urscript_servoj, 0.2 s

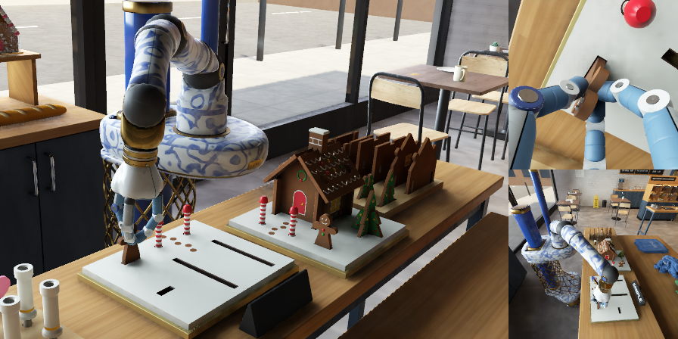R joints 65 63 23 49 -27 74 -46, 388 -527 76, -10 -3 -99, 99 2 -10, 6, tips 0 -14 147, 7 7 145, -7 7 145. Torso joints 578. Base. Camera 1177 -1193 573, -58 75 -33, 78 63 6
servoj([1.1323, 1.1009, 0.3944, 0.8628, -0.4682, 1.2842, -0.8082])
rq_move(245)
set_thumb([0.000, -0.014, 0.147])
set_index([0.007, 0.007, 0.145])
set_middle([-0.007, 0.007, 0.145])
set_torso([0.578])
set_base([0.000, 0.000, 0.0000])

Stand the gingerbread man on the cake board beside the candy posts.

servoj([1.1300, 1.1025, 0.3898, 0.8711, -0.4723, 1.2721, -0.8028])
rq_move(255)
set_thumb([0.000, -0.004, 0.143])
set_index([0.001, 0.000, 0.141])
set_middle([-0.001, 0.001, 0.141])
set_base([0.000, 0.000, 0.0004])
